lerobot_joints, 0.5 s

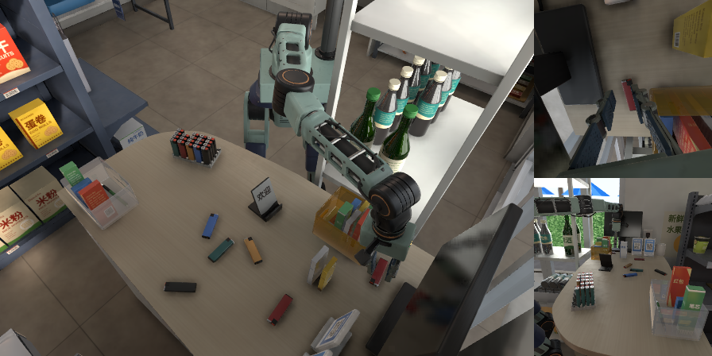R joints 9 83 85 43 -76 84 65, 713 187 80, 5 15 -99, -52 -84 -16, 30. Torso joints 381. Base. Camera 1075 -85 866, -63 0 -77, 0 100 0
{"j1.pos": 8.9, "j2.pos": 83.4, "j3.pos": 84.9, "j4.pos": 42.7, "j5.pos": -75.9, "j6.pos": 84.2, "j7.pos": 64.7, "grip.pos": 22, "t1.pos": 381.0, "forward.pos": 0.0, "left.pos": 0.0, "turn_left.pos": 0.0}

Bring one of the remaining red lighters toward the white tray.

{"j1.pos": 9.0, "j2.pos": 83.8, "j3.pos": 84.4, "j4.pos": 43.0, "j5.pos": -75.9, "j6.pos": 83.5, "j7.pos": 64.8, "grip.pos": 22, "t1.pos": 381.1, "forward.pos": 0.0, "left.pos": 0.0, "turn_left.pos": 0.0}
